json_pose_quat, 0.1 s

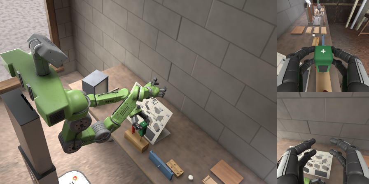R 647 -225 1324, 89 16 -42, 17 -98 0, 37, tips 18 -27 147, 18 26 147, -18 27 147, -18 -27 147. L 537 -235 1041, -3 -88 -48, -100 4 -1, 35, tips 19 25 146, 18 -25 145, -18 -24 145, -18 26 146. Base. Camera -277 -950 2340, 53 52 -67, 75 -65 8
{"right": {"position": [0.647, -0.225, 1.324], "rotation": [0.046, -0.840, -0.074, -0.535], "gripper": 0.037, "thumb": [0.018, -0.027, 0.147], "index": [0.018, 0.026, 0.147], "middle": [-0.018, 0.027, 0.147], "ring": [-0.018, -0.027, 0.147]}, "left": {"position": [0.537, -0.235, 1.041], "rotation": [0.366, 0.593, -0.622, 0.357], "gripper": 0.035, "thumb": [0.019, 0.025, 0.146], "index": [0.018, -0.025, 0.145], "middle": [-0.018, -0.024, 0.145], "ring": [-0.018, 0.026, 0.146]}, "base": [0.000, 0.000, 0.000]}

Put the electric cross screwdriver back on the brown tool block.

{"right": {"rotation": [0.045, -0.840, -0.074, -0.535], "gripper": 0.038}, "left": {"position": [0.537, -0.235, 1.016], "rotation": [0.365, 0.593, -0.622, 0.358], "gripper": 0.020, "thumb": [0.018, -0.012, 0.128], "index": [0.017, 0.024, 0.116], "middle": [-0.019, 0.026, 0.112], "ring": [-0.019, -0.024, 0.117]}}
